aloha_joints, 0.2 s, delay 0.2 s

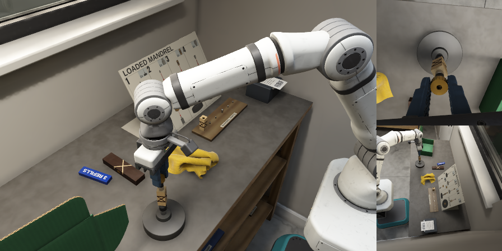R joints -42 32 77 0 72 37, 511 404 190, 0 -1 -100, -8 100 -1, 22. Torso joints 465. Camera 190 775 752, 42 -65 -63, -84 -54 0
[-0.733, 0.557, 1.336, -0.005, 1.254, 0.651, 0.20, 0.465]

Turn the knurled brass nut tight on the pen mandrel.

[-0.733, 0.559, 1.334, -0.009, 1.253, 1.573, 0.00, 0.465]
